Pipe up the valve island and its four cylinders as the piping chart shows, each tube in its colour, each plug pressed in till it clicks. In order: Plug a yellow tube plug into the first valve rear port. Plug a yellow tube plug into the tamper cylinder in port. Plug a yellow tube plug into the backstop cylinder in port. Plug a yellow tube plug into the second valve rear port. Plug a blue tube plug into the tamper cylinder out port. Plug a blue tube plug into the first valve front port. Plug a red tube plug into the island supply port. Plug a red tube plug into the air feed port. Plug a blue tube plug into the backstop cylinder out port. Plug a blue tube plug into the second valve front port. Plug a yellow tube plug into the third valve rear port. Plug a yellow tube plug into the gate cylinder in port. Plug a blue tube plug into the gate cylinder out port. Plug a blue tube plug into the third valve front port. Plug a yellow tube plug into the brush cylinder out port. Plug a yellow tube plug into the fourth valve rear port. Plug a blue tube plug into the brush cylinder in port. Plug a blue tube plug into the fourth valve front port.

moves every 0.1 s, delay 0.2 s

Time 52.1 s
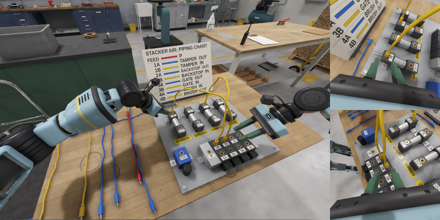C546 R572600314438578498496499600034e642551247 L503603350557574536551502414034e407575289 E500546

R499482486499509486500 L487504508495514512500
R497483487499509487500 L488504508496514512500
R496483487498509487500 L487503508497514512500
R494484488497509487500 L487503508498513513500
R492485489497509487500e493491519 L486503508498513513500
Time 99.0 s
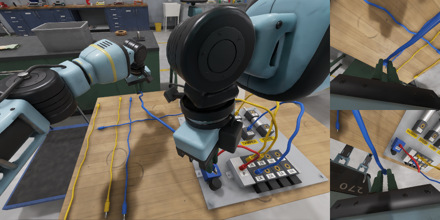C546 R526564274523595481564500577013e590515292 L469597376492599513415500447013e435542301 E500546

hold
hold
hold
hold
B499499501
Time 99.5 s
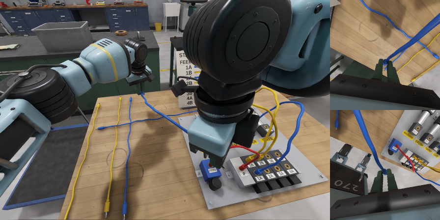C546 R528562275522596483562499578013e593514290 L470596374493599510416500446013e436542301 E500546

B496494503
B493488507
B490482511
B486477514
B483472517
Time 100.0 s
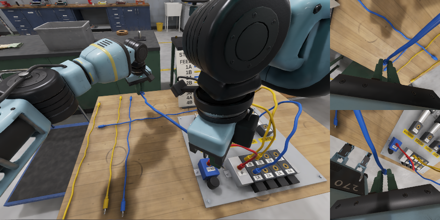C546 R528562275522596483562499578013e593514290 L470596374493599510416500446013e436542302 E500546

B482469519
B481467520
B480466520
B480465521
B481467520
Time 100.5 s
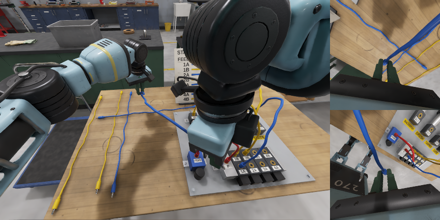C546 R528562275522596483562500578013e592514291 L470596374493599510416500446013e435542303 E500546

B482469519
B484472517
B487477514
B490483511
B493488508
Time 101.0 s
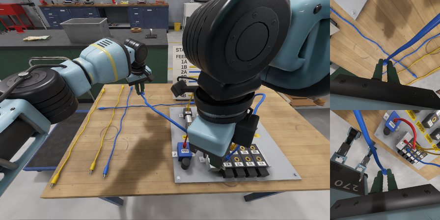C546 R528562275522596483562500578013e592514291 L470596374493599511416500446013e435542303 E500546

B496494504
hold
hold
hold
hold
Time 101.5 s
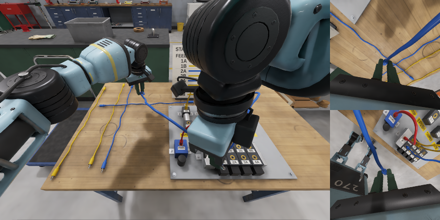C546 R528562275522596483562500578013e593514291 L470596374493599510416500446013e436542301 E500546

hold
hold
hold
R511495504502498503500e515495491 L507499494498497498500
R523490507504495506500e532491481 L515497487495495496500
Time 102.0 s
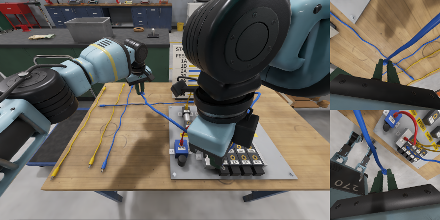C546 R528562275522596483562500578013e593514290 L470596374493599510416500446013e436542301 E500546

R534487509506492508500e547495473 L522495481493493495500
R540486512507490510500 L527495477491490494500
R543486513507490512500 L528496475490489493500
R544488513507490512500 L529496475490490491500
R543493513507489512500 L530496476491490491500
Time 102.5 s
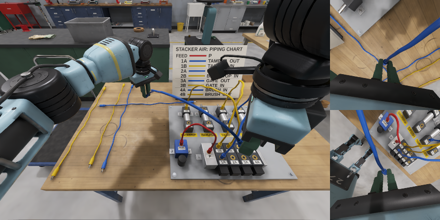C546 R544556280509599495551500586013e612513280 L480594365501600498424500435013e437542301 E500546

R540497512506489513500 L531496477491489491500
R537505510505489513500 L531498478492489490500
R535512509505489513500 L531498480492490490500e497506499
R528520509505490514500 L530499482492490490500
R520526509504490514500 L531500483493490489500
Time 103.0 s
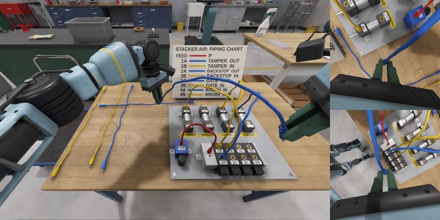C546 R567555286483598505533500594013e638529255 L497593352521597484439500421013e437545301 E500546

R511532509504490514500 L531501485494490489500
R502537510503490515500 L531500487494489489500
R494541510502491515500 L532501487494488488500
R487543510502492515500 L530502488495489488500e495514498
R484544509502492514500 L527505490496490489500e495513498
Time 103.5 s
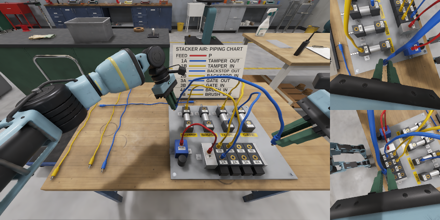C546 R574569291458591506516500599013e646540232 L513592344541589479454500411013e437551301 E500546

R484543508501493512500 L524508492497491491500
R487540506500495510500 L519513493498493493500
R491534504500497507500 L513514496499495495500
R495526502501498504500 L507516497499497497500
R498518501 L504514498
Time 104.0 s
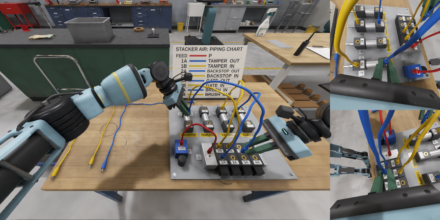C546 R567595296436577501501500600013e646545233 L528597338561577482472500404013e435559300 E500546

R499510500 L501508499500499499500
L500503500
hold
hold
hold
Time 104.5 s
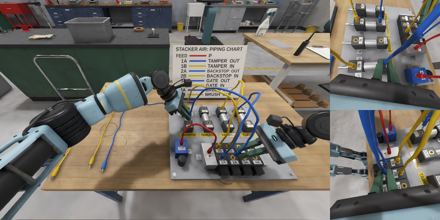C546 R566602296435576501500499600013e646548234 L529602338563576483474500403013e435564299 E500546

R501503501 L500502500
R501506502 L501505501
R502507502499499500500 L501507501
R502506502 L501507500500501501500
R501506502 L501507500
R500506501 L500506500
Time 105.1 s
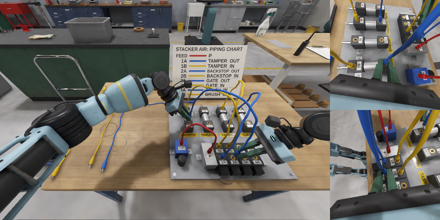C546 R566604297435576500500500600013e646548235 L530604338563576483474500403013e435565298 E500546

R500506500 L499506500
R500505500 L499505500
R500503500 L500503501
hold
hold
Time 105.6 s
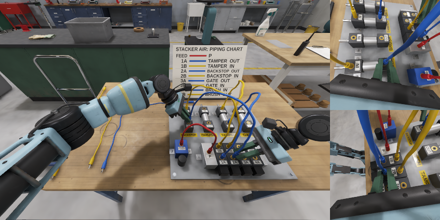C546 R567607298435576499499500600013e645549236 L530607338563576483474500404013e436566298 E500546

hold
R500503500 L500503500
R500505500 L500505500
R500506500500500500500 L499507500
R500507500 L499508500
R500507500 L500508500
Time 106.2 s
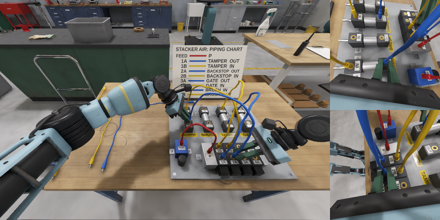C546 R567608298434576499499500600013e645549236 L530607338563576483474500404013e436567298 E500546

R499509500 L500509500
R499510500 L500511500500500501500
R500511500 L500512500
R500508500 L500512500
R500508500
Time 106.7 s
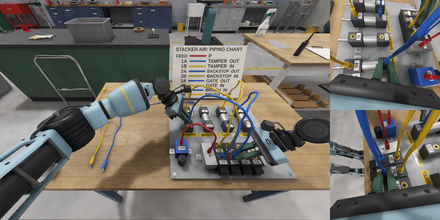C546 R567610298434575500499499600013e645550237 L530609339564575483474501404013e437568298 E500546

hold
hold
R500504500 L500504500500500501500
R500500500500500500500 L500500500
R500499500 L500499500500500500500
hold
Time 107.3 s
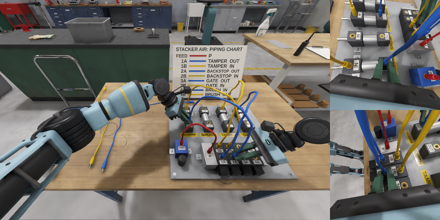C546 R567610298434575500499500600013e645550237 L530610339564575483474501403013e436568298 E500546

hold
hold
R500499500500499500510 L500499500500501500510
R500499500500499500509 L500499500500501500509
hold
hold
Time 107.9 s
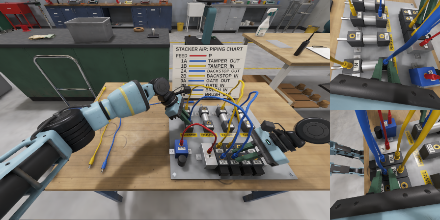C546 R567610298434575500498499600023e645550236 L530609338563575483473501404022e436568297 E500546

hold
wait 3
R509492500 L491492502
R519483501 L482484504501499500500e482489503
R525476507500499497500 L477482503501497503500
R527473515500497493500 L476486499501495507500
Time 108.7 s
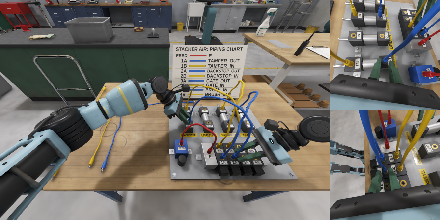C546 R569607298434575499498499600022e645549235 L527607339563575483473501404022e435568297 E500546

R527472524500495489500e497492518 L478493494502493510500
R524474529501493487500e493492529 L480500491503491513500
R522475533501493485500e491494533 L482504489502490514500
R520477533501493485500 L484504488502490514500
R519476534502493485500 L484505487501490514500
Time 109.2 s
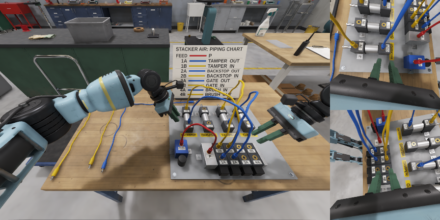C546 R584592309448585495490499599022e645545239 L515603336551586494486501401022e423559298 E500546

R518475536503492485500 L482504487500490514500
R515476537503492485500 L482504487500490515500
R513476538504492485500 L483503486500490515500
R512478540505493485500 L483504484499490514500
R509481540505493485500 L483504484498490514500e505487502
